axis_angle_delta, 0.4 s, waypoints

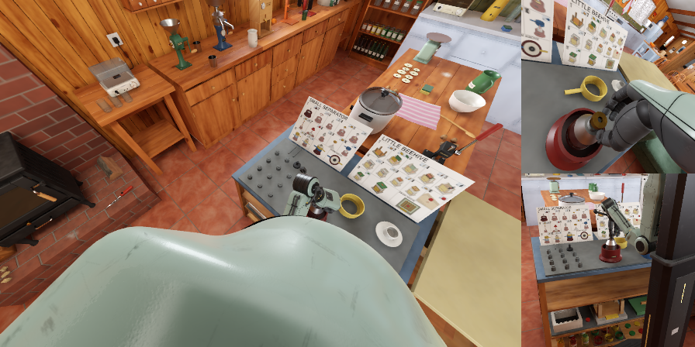R 479 -60 187, 0 0 -100, 46 -89 0, 33, tips 22 31 148, 31 83 150, 8 82 149, -13 52 67. Base. Camera 89 34 940, 45 26 -85, 50 -87 0

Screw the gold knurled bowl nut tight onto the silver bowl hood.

position: 3.4 1.5 0.0; rotation: -0.01 0.00 1.00 6.0; gripper: 4.5; thumb: -0.2 -0.7 0.0; index: 0.0 0.5 0.0; middle: 0.0 0.6 0.1; ring: 0.0 -0.4 1.0
base: 0.0 0.0 0.0
